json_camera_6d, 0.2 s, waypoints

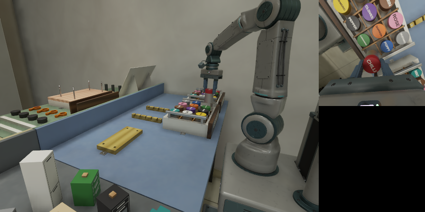R 285 -85 941, -1 96 29, -64 -23 73, 47. Base. Camera 363, 2 -95 -30
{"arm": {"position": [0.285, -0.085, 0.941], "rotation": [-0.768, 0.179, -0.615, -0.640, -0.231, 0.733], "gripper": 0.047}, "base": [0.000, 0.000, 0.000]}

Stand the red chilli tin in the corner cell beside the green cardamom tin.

{"arm": {"position": [0.284, -0.040, 0.955], "rotation": [-0.768, 0.179, -0.615, -0.640, -0.231, 0.733], "gripper": 0.038}, "base": [0.000, 0.000, 0.000]}
